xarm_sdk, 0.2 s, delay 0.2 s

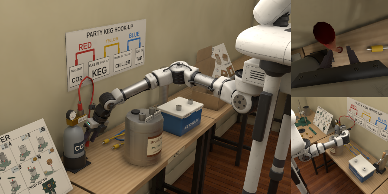R 848 311 56, 33 24 -91, 6 -97 -23, 44. Base. Camera -234 1215 828, 59 -72 -36, -76 -65 4
arm.set_servo_cartesian([848.0, 311.1, 56.5, -165.8, -19.8, -1.2])
arm.set_gripper_position(340)
base.move(0.0, 0.0, 0.0)

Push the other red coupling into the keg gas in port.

arm.set_servo_cartesian([850.7, 313.5, 43.4, -166.0, -19.1, -2.6])
base.move(-0.1, 0.0, 0.0)
